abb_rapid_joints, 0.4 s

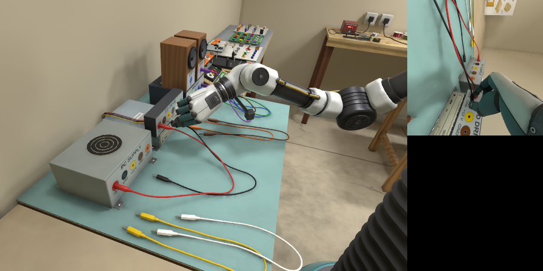R joints 27 24 85 50 -49 -91, 660 -356 83, 77 -30 -57, 41 91 7, 0, tips 14 36 125, 16 57 126, 6 44 64, -10 43 57, -22 42 52. Torso joints 338. Base. Camera 677 229 464, -13 -80 -59, -99 11 6
MoveAbsJ [27.0,24.2,85.5,49.6,-49.5,-91.5], vmax, fine, tool0;
g_MoveTo 0.1;
Set_thumb [13.9,35.6,124.5];
Set_index [15.8,56.9,126.0];
Set_middle [6.4,44.5,64.3];
Set_ring [-9.9,42.5,56.8];
Set_little [-21.7,41.7,51.6];
Set_torso [338.3];
Set_base [0.0,0.0,0.0];

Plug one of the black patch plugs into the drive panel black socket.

MoveAbsJ [32.8,28.3,77.7,65.1,-58.7,-103.8], vmax, fine, tool0;
g_MoveTo 0.0;
Set_thumb [15.6,44.7,121.8];
Set_index [17.8,47.6,123.0];
Set_middle [6.3,44.5,64.4];
Set_ring [-9.7,42.8,56.3];
Set_little [-21.4,41.8,51.6];
Set_base [0.2,-0.1,0.0];
